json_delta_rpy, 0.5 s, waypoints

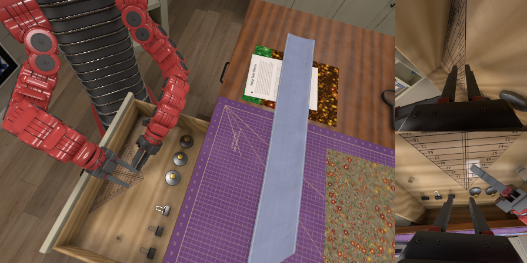R 643 -76 130, 36 37 -86, -60 79 9, 39. L 593 -56 43, 31 -69 -65, 16 71 -68, 18. Camera 867 -1 848, -35 25 -90, 46 89 7

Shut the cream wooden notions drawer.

{"right": {"position": {"x": -25.4, "y": -54.4, "z": 33.8}, "rotation": {"roll": 14.9, "pitch": 6.7, "yaw": -16.1}, "grip": 0.33}, "left": {"position": {"x": 18.1, "y": 27.6, "z": 61.1}, "rotation": {"roll": 1.3, "pitch": 0.3, "yaw": 0.6}, "grip": 0.00}}
